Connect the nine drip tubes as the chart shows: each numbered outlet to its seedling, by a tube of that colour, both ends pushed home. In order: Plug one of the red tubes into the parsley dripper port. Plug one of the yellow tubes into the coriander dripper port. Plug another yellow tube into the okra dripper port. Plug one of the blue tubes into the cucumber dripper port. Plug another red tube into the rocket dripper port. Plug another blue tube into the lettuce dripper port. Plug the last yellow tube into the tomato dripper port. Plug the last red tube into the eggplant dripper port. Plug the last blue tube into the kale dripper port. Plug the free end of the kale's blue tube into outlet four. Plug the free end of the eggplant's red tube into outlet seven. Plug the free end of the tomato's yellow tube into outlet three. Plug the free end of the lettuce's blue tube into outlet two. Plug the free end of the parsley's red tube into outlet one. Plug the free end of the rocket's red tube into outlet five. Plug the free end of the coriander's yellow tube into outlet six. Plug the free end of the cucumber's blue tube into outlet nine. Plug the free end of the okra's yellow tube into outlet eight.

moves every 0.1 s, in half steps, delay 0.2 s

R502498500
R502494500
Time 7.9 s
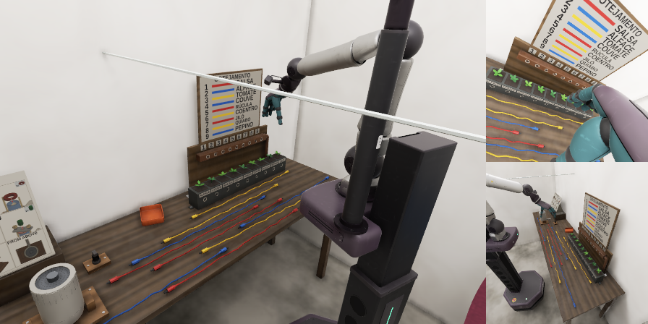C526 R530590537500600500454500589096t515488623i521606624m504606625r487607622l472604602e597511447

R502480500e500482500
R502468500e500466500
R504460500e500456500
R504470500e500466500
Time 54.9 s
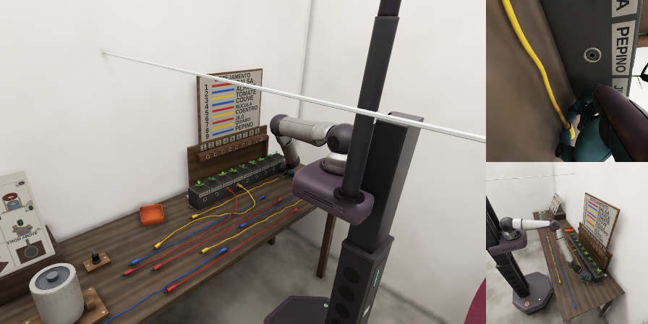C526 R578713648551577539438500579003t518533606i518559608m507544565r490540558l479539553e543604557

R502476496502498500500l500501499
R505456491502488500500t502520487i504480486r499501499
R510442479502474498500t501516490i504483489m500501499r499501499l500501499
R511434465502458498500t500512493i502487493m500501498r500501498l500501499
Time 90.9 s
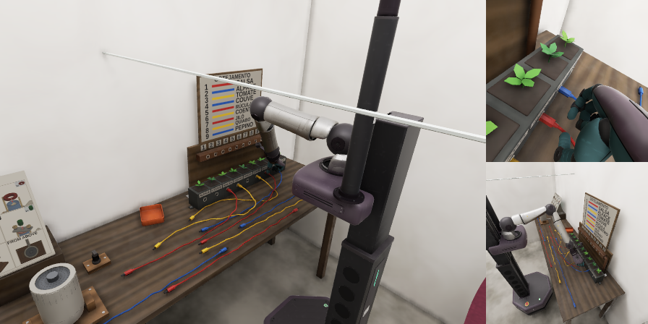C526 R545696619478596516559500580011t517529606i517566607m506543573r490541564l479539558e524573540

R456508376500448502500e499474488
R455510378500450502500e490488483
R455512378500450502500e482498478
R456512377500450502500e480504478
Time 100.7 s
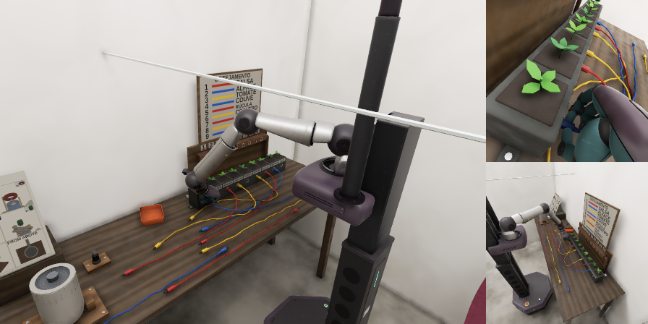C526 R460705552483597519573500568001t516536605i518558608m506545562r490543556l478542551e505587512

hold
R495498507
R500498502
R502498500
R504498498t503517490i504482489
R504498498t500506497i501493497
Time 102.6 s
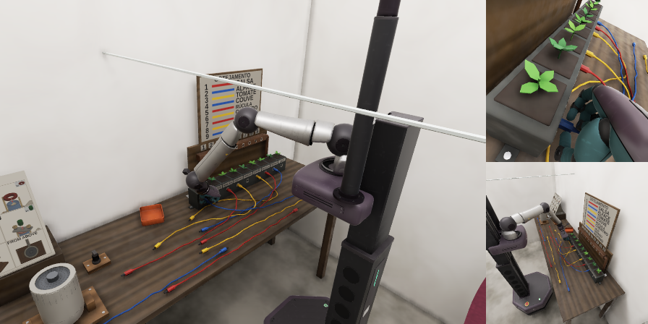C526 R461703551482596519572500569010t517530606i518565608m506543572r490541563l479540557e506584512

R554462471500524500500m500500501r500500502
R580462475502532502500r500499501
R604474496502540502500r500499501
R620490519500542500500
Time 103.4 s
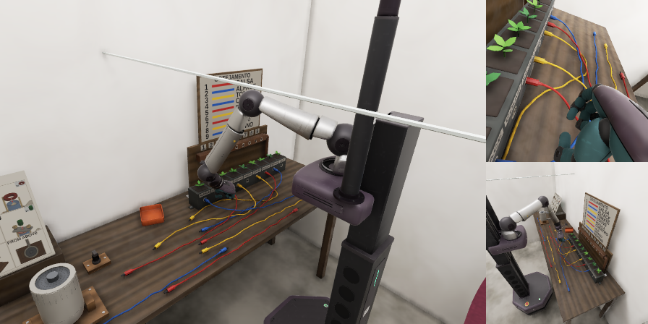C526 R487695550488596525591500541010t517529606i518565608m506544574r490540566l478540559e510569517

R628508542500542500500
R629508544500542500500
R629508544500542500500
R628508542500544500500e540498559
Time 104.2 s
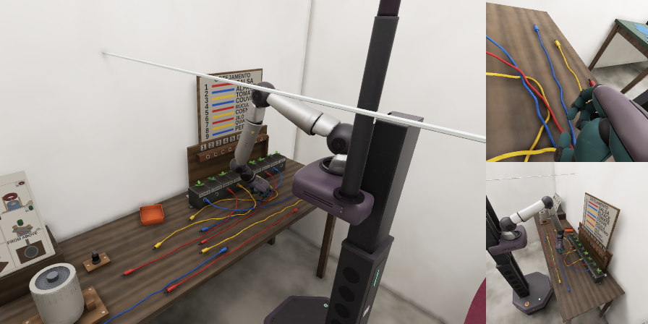C526 R531699565502596528600501491010t517529606i518565608m506544574r490540566l478540559e524566537

R628508542502542500500e562508563
R628508542500542498500e568510562
R628508542500542500500
R629508544500542500500e601512573
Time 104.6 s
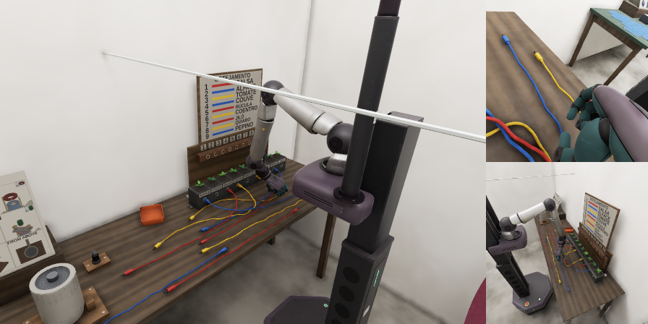C526 R554700572509596528594501466010t517529606i518565608m506544574r490540566l478540559e535567548

R629508544500542500500
R624508543500542500500
R614508538502538500500
R597506531502532500500e596516541
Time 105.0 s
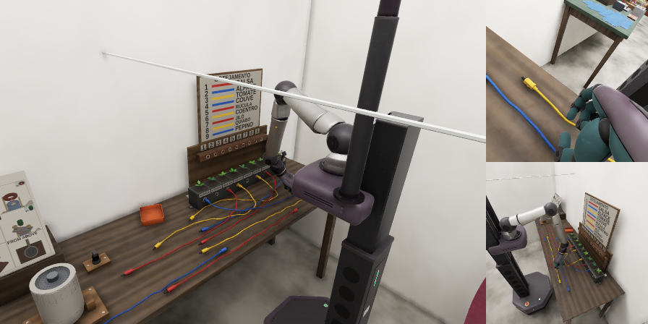C526 R576702580516596524583500444010t517529606i518565608m506544574r490540566l478540559e552569559

R572504523502524500500e579514531
R550502515500516500500
R527500508
hold
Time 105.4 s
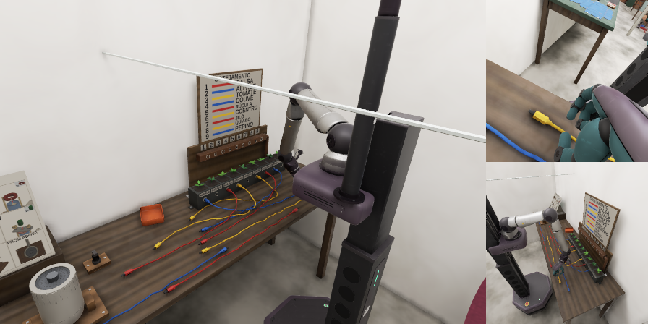C526 R592703585520596521571501429010t517529606i518565608m506544574r490540566l478540559e566571565

hold
hold
R502500498
hold
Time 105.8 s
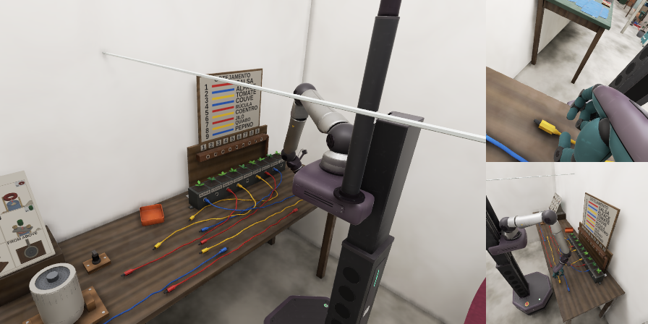C526 R594703586521596521569500428010t517529606i518565608m506544574r490540566l478540559e568572565

hold
R500500496
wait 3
R509512505500506500500
R517528512502510498500
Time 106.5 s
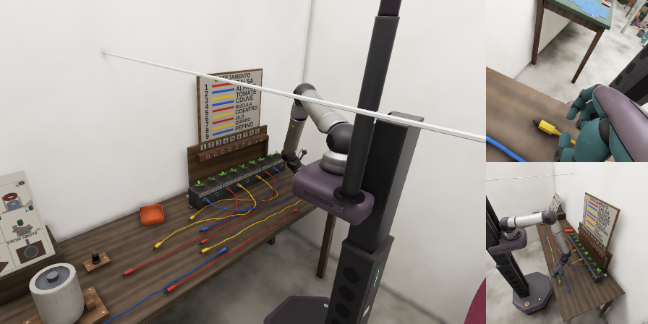C526 R594703585521596521569500428010t517529606i518565608m506544574r490540566l478540559e568572565

R524540518502510498500
R522544516502508498500
R513540511500506500500
R506534503
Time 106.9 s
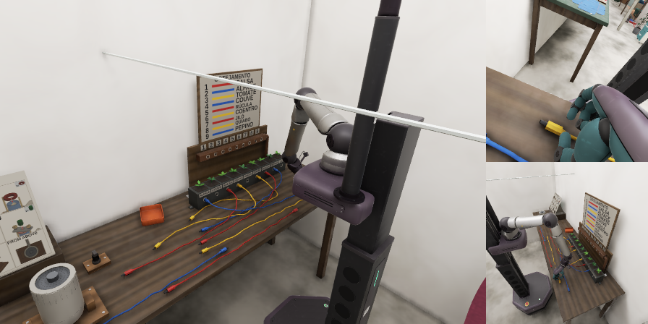C526 R597709588523595520566500424010t517529606i518565608m506544574r490540566l478540559e570579567

R502522500
hold
hold
Rt500505500i500495500
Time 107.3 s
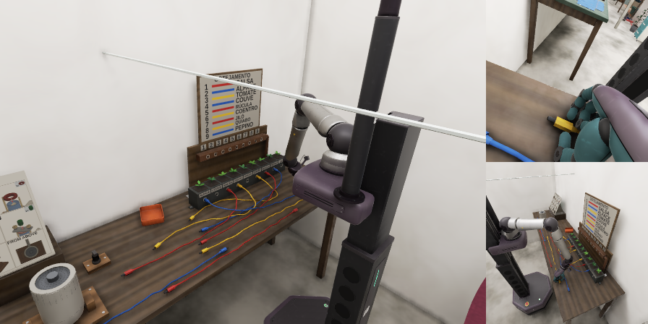C526 R598714589523595519564500423010t517529606i518565608m506544574r490540566l478540559e571584568

hold
Ri500495500
Ri501495500
Rt501501499i501496498
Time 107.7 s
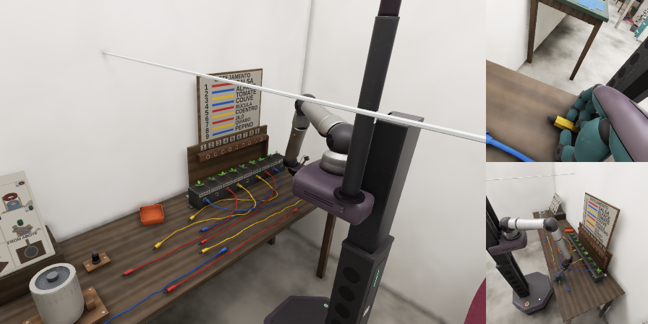C526 R598714589523595519564500423004t517533606i518561608m506544574r490540566l478540559e571584568

Rt502510494i503488492m500500497r500500498l501500498
Rt503518489i504482487r500500497
Rt503520488i504481487m500500497l501500497
Rt502521488i503480488m500500497r500500497
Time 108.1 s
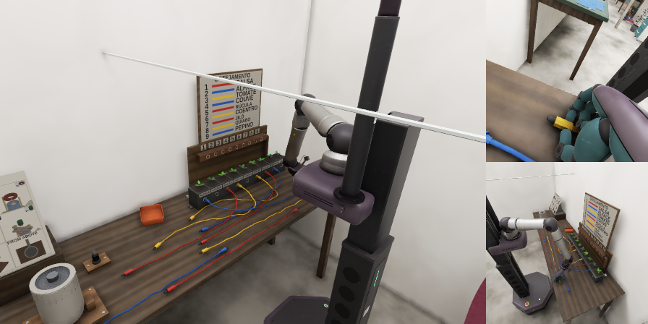C526 R598714589523595519564500423002t518535605i520558606m506544572r490540564l479540558e571584568

Rm500500497r500500497l500500498
Rm500500497l500500498
Rt503521487i504480487m500500497r500500497l500500498
hold
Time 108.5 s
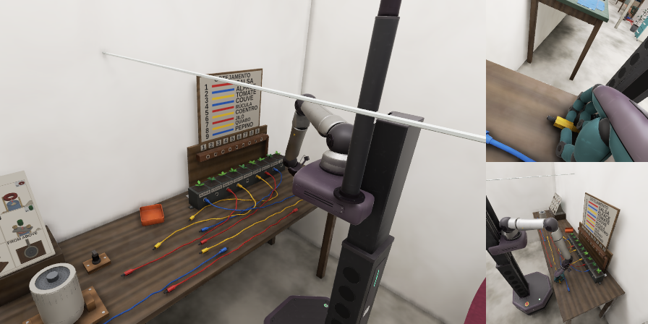C526 R598714589523595519564500423001t517535606i519558607m506544568r490540561l479540555e571584568

Rm500500497r500501497l500501498
hold
Ri504480486m500500497l500501498
Rm500501498r499501498
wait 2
Rr500502499l500501499
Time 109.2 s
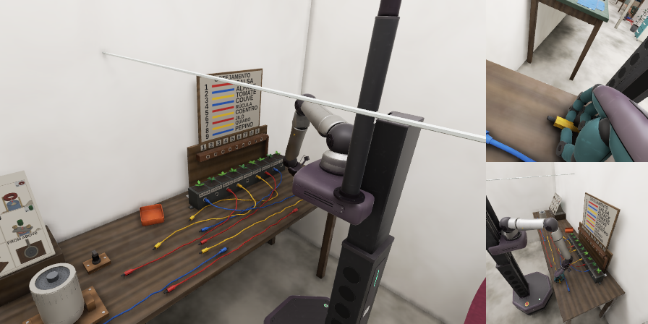C526 R598714589523595519564500423001t517535606i519558607m506545563r490542556l478541551e571584568

R500498498
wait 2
R500480498500498500500
R496460498502494500500
R484438501502480500500
R468426503502464498500e453426474
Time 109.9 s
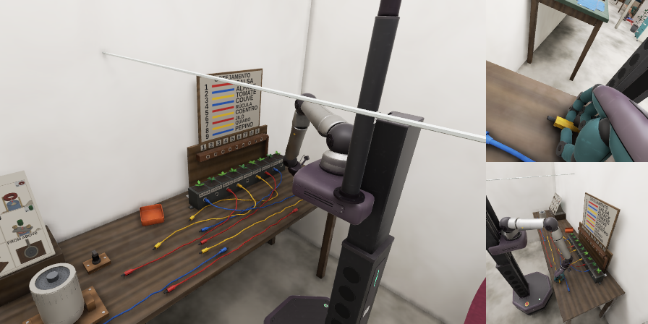C526 R598711589523595520565500424001t517535606i519558607m506545563r490543556l478542551e571581568

R437424514502448496500e430428464
R410430522504438496500e414438456
R388440528504434498500e411446450
R382448529504432498500
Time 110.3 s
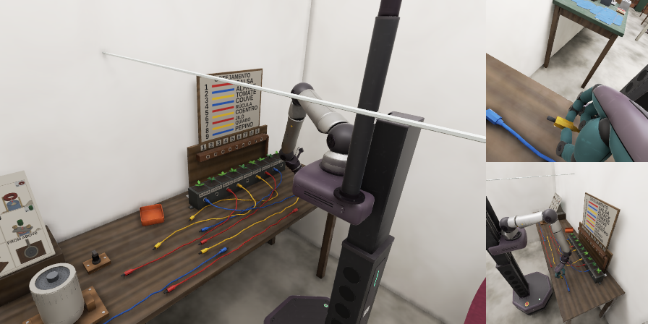C526 R588699591518595527583500444001t517535606i519558607m506545563r490543556l478542551e561568562

R376458526506432497500
R373468520506430497500
R368482510506430499500
R368494502506428499500
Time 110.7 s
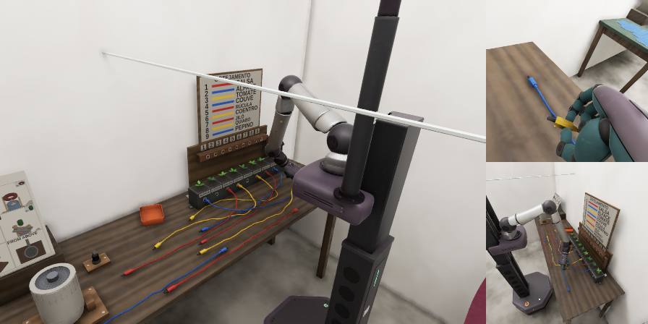C526 R567691597507594534598500482001t517535606i519558607m506545563r490543556l478542551e546562553

R369510490506430499500
R370522482504430502500
R373530478504432502500e420528437
R380536481504432502500
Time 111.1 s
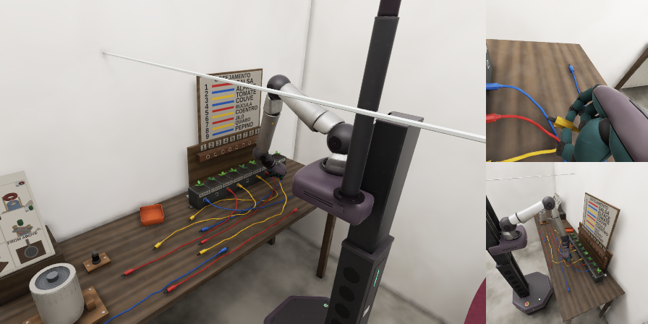C526 R543692597492593537597499524001t517535606i519558607m506545563r490543556l478542551e533562544

R397546493504438504500
R420554507504444504500
R451550515504458504500
R473538515502470502500
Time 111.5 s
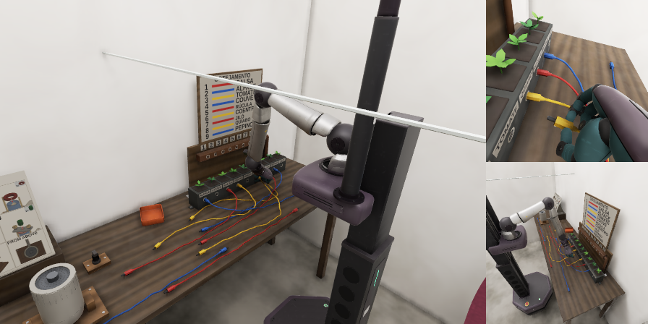C526 R524700595477592533581499558001t517535606i519558607m506545563r490543556l478542551e522570535

R489522511
hold
R502502502
hold
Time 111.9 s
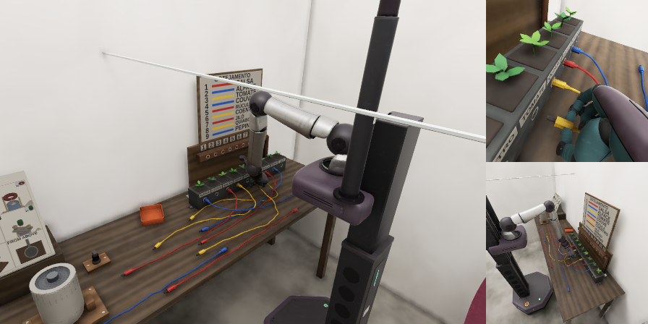C526 R520705597473591530573499569001t517535606i519558607m506545563r490543556l478542551e519575534

hold
hold
hold
R504498502
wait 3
R498498502496502496500
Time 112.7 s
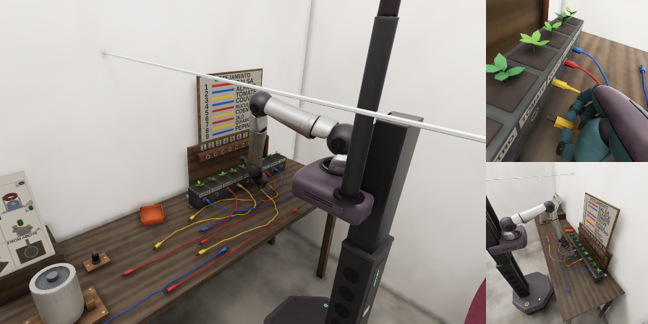C526 R520705597473591530573499569001t517535606i519558607m506545563r490543556l478542551e519575534

R495498507491504493500
R489496509485506487500
R487496511483506486500
R485496513485504487500
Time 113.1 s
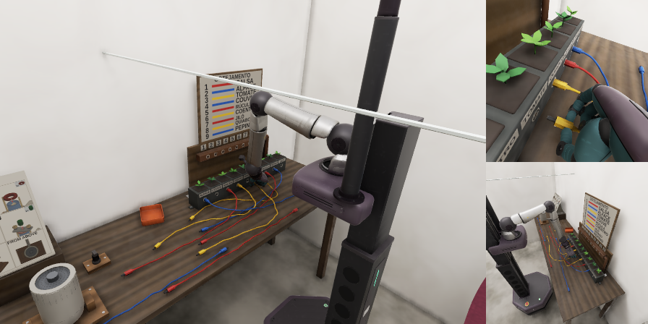C526 R519705598475593528574499568001t517535606i519558607m506545563r490543556l478542551e521575537

R485496513489502493500
R487498513494502497500
R489498511
hold
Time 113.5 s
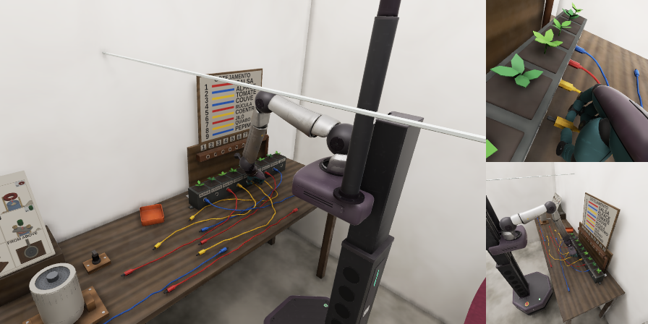C526 R517704600482596521575500566001t517535606i519558607m506545563r490543556l478542551e526574542

R496498504
hold
hold
R493498507t505521486i504480487
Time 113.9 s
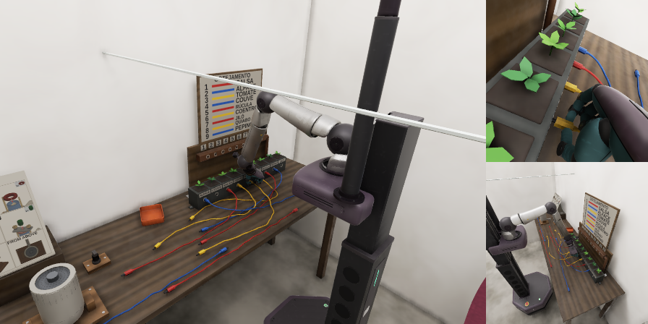C526 R516704601483597520576500565001t517536606i519558607m506545563r490543556l478542551e527575543

R489498511
R485496513
R485496511
R483494514
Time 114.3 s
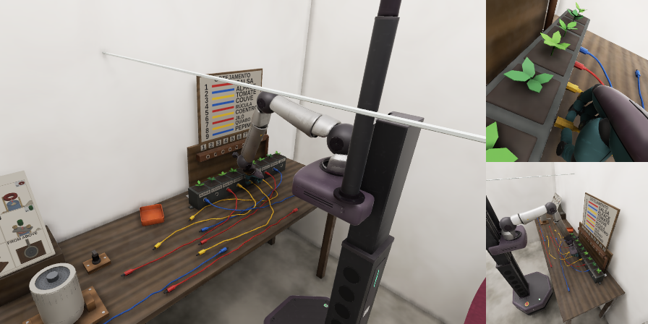C526 R515705602483597520576500565001t517536605i518558607m506545563r490543556l478542551e527575543

R483496514
R481494514
R485496507
R485494507
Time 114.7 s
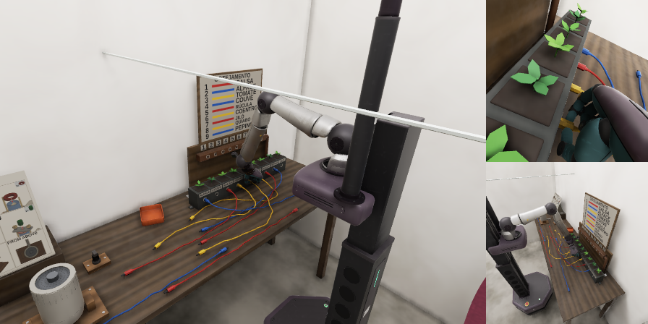C526 R514705603483597520576500565001t517536605i518558608m506545563r490543556l478542551e527576544

R487494509
Rt504520487i505479485
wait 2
R492496505e495498494
R498496502
R502496498
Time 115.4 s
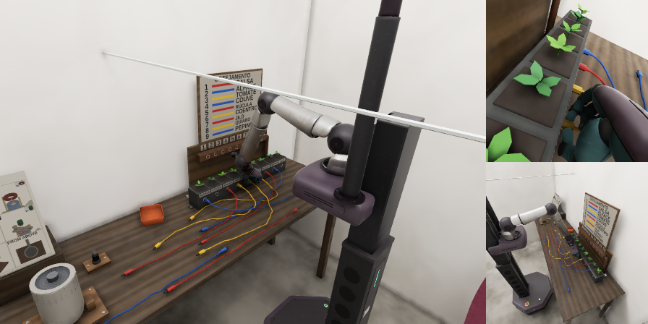C526 R514705603483597520576500565001t516536605i518559608m506545563r490543556l478542551e527576544

R504496496t503515492i503483490
Rt500506497i501494497
R500496498t499499500i500501500
Rt499497501i499503500
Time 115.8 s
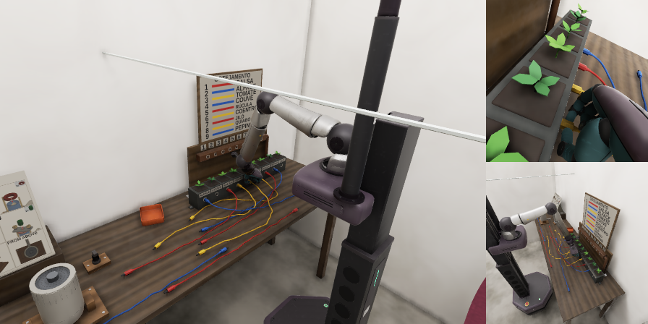C526 R514705603483596520576500565001t517536606i519558608m506545563r490543556l478542551e526575543

Rt499496500i499503499
Rt500497500
Rt500499499
hold
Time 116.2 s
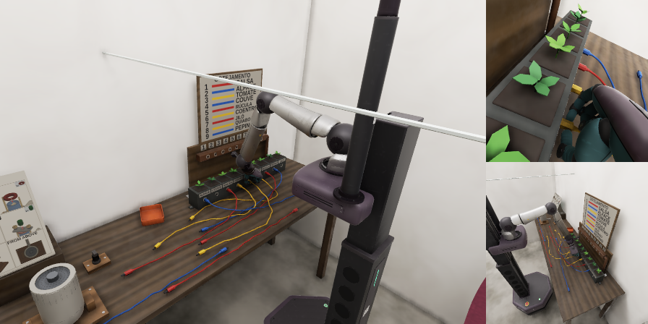C526 R514704602483596520576500565007t516532606i518562608m506545563r490543556l478542551e526575543

hold
R502498500
R502496500t500498500i500502500m500499502r500499502l500499501
R504486498t501498500m500499506r500498504l500498504
R507474493500502500500t501498501m500498507r500497505l501497504
R517466484500508500500m500499507r500499506l501499505
